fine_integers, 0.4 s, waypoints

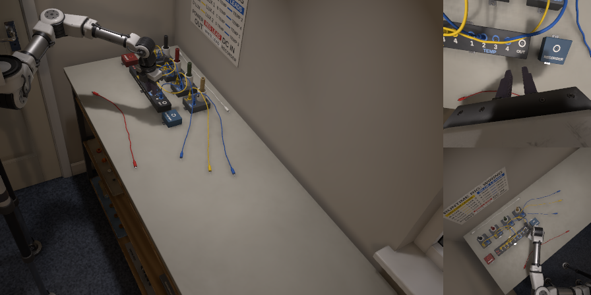R 781 55 966, 13 5 -99, 37 -93 1, 22. Base. Camera 228 -1294 2047, 42 59 -69, 86 -49 10
78148,5452,96634,-30590,-5807,-2171,2151,0,0,0

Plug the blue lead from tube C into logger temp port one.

79188,-2583,96623,-30520,-9625,3497,2151,3,0,0
